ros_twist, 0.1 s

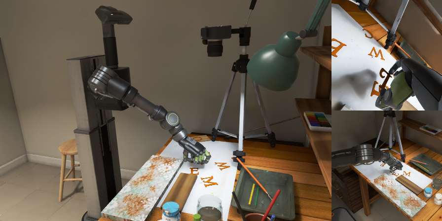R 564 -243 793, -1 0 -100, 100 -1 -1, 28, tips 18 20 98, 20 80 98, 6 50 63, -12 46 57, -26 44 52. Camera 798 -1147 1310, -35 89 -29, 93 36 -5

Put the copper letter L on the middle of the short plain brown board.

twist: {linear: {x: -0.029, y: -0.219, z: 0.001}, angular: {x: -0.02, y: 0.00, z: -0.17}}
gripper: {position: 0.013}
thumb: {thumb_x: 0.000, thumb_y: 0.000, thumb_z: 0.000}
index: {index_x: 0.000, index_y: 0.000, index_z: 0.000}
middle: {middle_x: 0.000, middle_y: 0.000, middle_z: 0.000}
ring: {ring_x: 0.000, ring_y: 0.000, ring_z: 0.000}
little: {little_x: 0.000, little_y: 0.000, little_z: 0.000}
